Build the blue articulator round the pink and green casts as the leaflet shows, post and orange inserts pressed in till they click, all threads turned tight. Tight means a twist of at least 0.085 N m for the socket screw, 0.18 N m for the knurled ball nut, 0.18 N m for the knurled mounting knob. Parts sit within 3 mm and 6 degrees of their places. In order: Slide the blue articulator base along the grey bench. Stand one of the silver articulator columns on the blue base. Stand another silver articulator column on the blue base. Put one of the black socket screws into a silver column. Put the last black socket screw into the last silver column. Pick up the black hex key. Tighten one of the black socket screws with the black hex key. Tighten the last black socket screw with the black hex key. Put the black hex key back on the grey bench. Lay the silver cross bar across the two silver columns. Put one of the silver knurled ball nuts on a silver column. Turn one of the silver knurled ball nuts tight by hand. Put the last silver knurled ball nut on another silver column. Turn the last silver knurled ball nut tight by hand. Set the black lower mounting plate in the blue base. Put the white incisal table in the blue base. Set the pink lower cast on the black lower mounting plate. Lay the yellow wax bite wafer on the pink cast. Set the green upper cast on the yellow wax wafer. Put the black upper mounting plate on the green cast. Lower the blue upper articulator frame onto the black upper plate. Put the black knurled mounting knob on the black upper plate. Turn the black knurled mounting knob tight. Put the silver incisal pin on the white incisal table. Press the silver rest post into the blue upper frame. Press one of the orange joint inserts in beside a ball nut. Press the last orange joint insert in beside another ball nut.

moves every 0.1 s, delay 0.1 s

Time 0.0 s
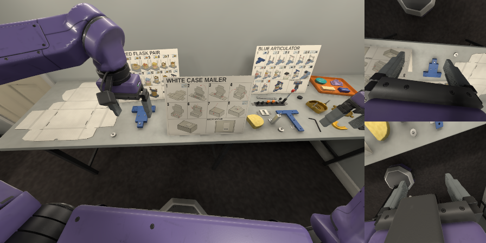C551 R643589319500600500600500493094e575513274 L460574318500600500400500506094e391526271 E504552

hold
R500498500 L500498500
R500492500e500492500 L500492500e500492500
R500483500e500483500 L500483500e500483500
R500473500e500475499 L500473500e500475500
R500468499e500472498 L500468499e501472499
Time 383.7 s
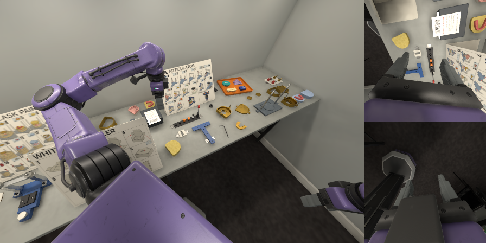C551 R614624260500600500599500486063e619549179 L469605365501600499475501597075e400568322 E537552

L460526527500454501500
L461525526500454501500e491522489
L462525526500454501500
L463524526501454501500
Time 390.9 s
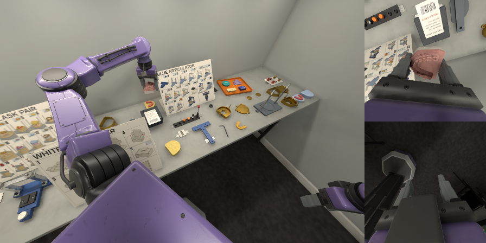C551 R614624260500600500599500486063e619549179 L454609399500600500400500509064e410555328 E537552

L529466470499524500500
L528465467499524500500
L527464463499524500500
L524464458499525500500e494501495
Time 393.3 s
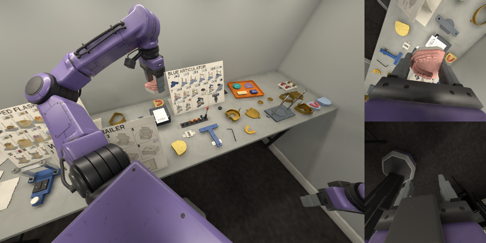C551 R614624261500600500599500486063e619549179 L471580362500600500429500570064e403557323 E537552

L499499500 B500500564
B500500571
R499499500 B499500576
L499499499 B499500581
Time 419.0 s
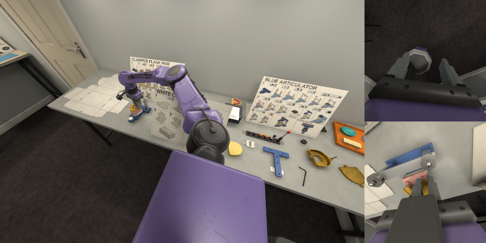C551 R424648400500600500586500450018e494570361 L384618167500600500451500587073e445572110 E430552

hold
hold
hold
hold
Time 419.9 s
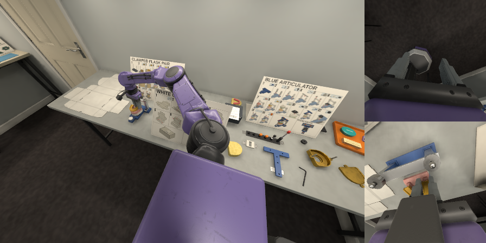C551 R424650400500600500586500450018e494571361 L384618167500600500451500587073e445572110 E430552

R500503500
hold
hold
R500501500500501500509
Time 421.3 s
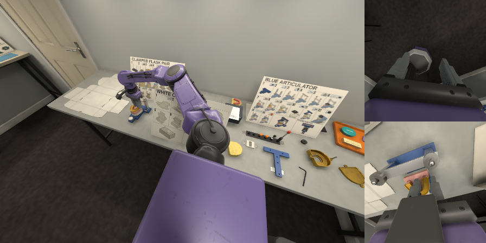C551 R425644399500600500589500454027e499567362 L384618167500600500451500587073e445572109 E430552

R518453471500478500500e537490506
R518457471500476499500e534496504
R517461473499476499500e529496502
R517463474499476499500
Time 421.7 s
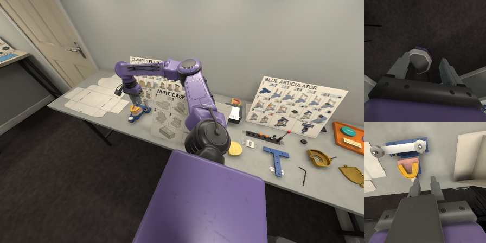C551 R429630391499600501597501474027e509564364 L384618167500600500451500587073e444572110 E430552

R516464475499476499500
R516466474500475499500
R516467475500475499500
R515467475500476499500
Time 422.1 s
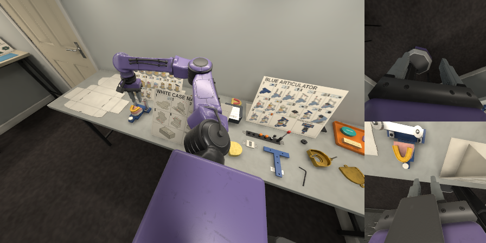C551 R435617382499600501600501502027e517563364 L384618167500600500451500587073e445572110 E430552

R515466475499476499500
R515466474499476499500
R517465473499476499500
R518463472500476499500
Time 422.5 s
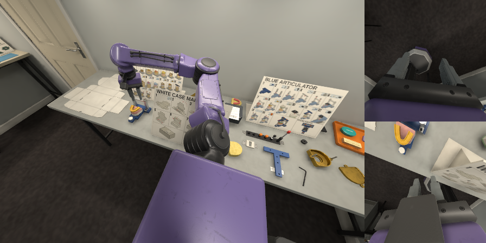C551 R441605373499600500594500533027e524563364 L384618167500600500451500587073e445572110 E430552

R519461471500476499500
R519458469500476499500
R519458468499478499500
R517463472499483499500
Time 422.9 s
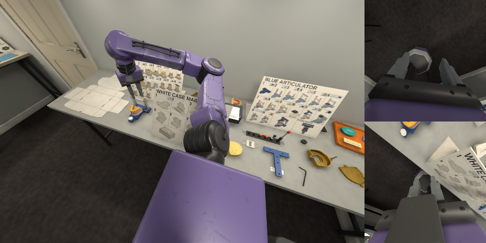C551 R447592363499600501582500558027e527563363 L384618167500600500451500587073e445572110 E430552

R513472479499488499500
R508484488
R503493494
R501498498500499500500
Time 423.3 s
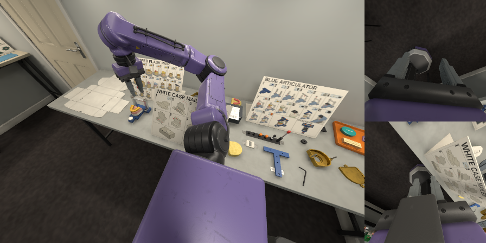C551 R451583356500600500573500568027e528561363 L384618168500600500451500587073e444572110 E430552

hold
hold
B500500499
B497500490
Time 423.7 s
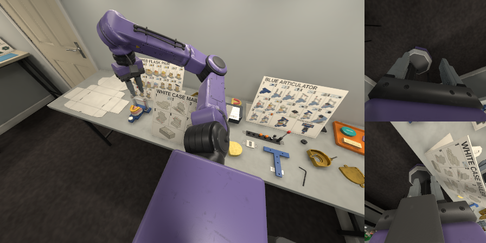C551 R451582356500600500573500569027e528561363 L384618167500600500451500587073e445572110 E430552

B492500473
R502500501 B486501453
L502498502 B483501439
B481501433
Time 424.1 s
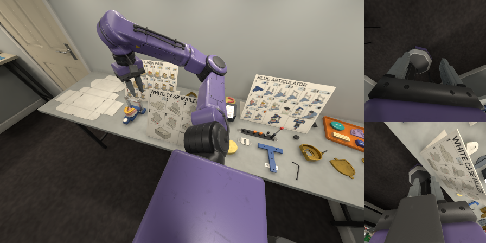C551 R452582356500600500573500569027e529561363 L384618168500600500451500587073e446572110 E430552

B482501436
B484501445
B489501461
B495500481
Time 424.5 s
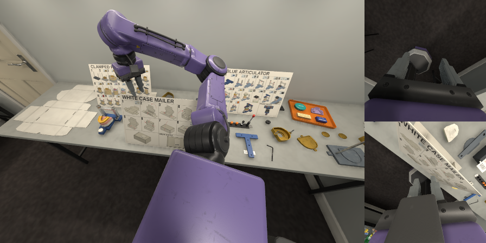C551 R451582356499600500573500569027e530561362 L384617168500600500451500587073e443572110 E430552

L499501499 B505500491
R496501500 L499501499 B519500486
R496501501 B535499472
B549498460
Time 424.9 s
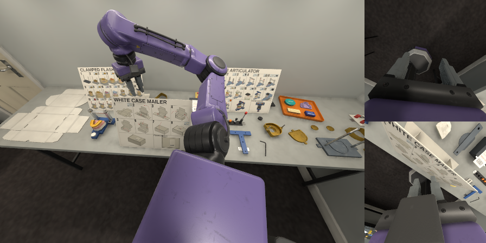C551 R451582356499600501573500569027e526561364 L384617168499600501451499587073e439572112 E430552

L495502504 B559498452
L496501504 B564497450
R500501501 B563497448
B559497452
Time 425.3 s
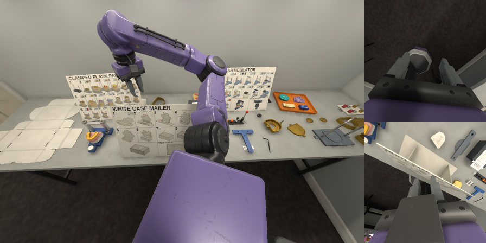C551 R452582356500600500573500568027e528561363 L384618168500600500451500587073e440572112 E430552

B550498461
B538499471
R502499499 B522499483
R503498497 L504498497
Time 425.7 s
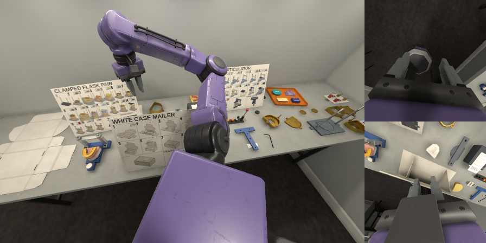C551 R452583356500600500573500568027e530561362 L384618168500600500451500587073e444571110 E430552

L505498496
R504497497
hold
hold
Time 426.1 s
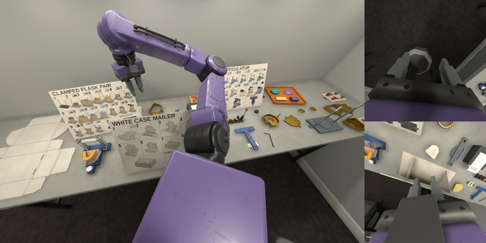C551 R451582356499600500573500569027e527561363 L384617168499600500451499587073e444572110 E430552

hold
hold
hold
hold
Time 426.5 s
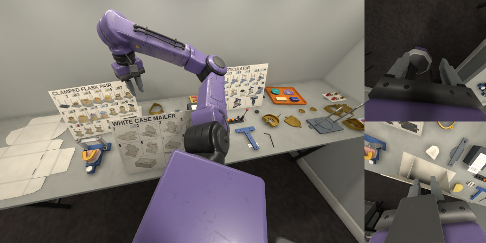C551 R451582356500600500573500568027e528561363 L384618167500600500451500587073e445572109 E430552

hold
hold
R504502509500498500500
R510505517500497500540
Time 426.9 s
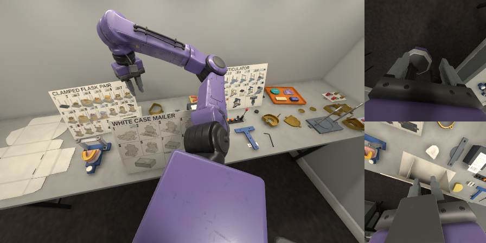C551 R451582356500600500573500569027e528561363 L384618167500600500451500587073e445572110 E430552

R515517525500493500540
R517532527500490500540
R514548524500486500512
R510558517500483500500
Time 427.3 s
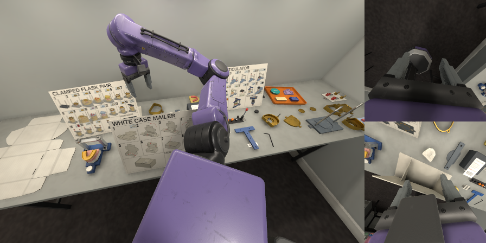C551 R456589364500600500567500574075e534569362 L384618167500600500451500587073e444572110 E430552

R506564511500481500500
R504566506501479500500
R502566503501479500500
R501566502501479500500
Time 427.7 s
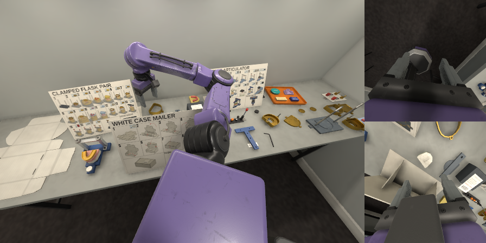C551 R458607368500600500552500586075e539575361 L384617167500600500451500587073e445572110 E430552

R501566501500480500500
R501566501500480500500
R501562500500483500500
R500555500500486501500
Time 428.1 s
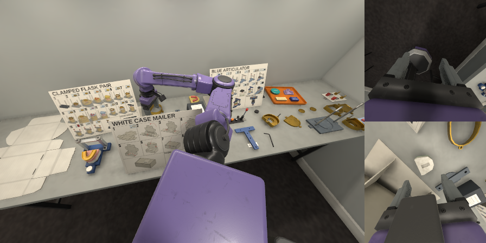C551 R458630368501600500530500596075e541579360 L384617167500600500451500587073e445572110 E430552

R500545500500490501500
R500536500500493501500
R500522501
hold
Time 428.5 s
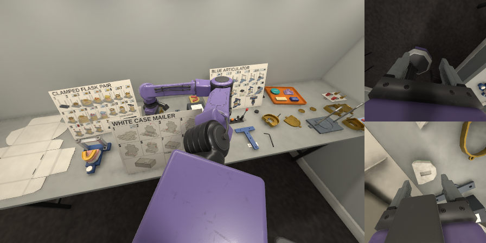C551 R459648368501600500515500599075e541579360 L384618167500600500451500587073e445572110 E430552

hold
hold
R499509500
R499518500
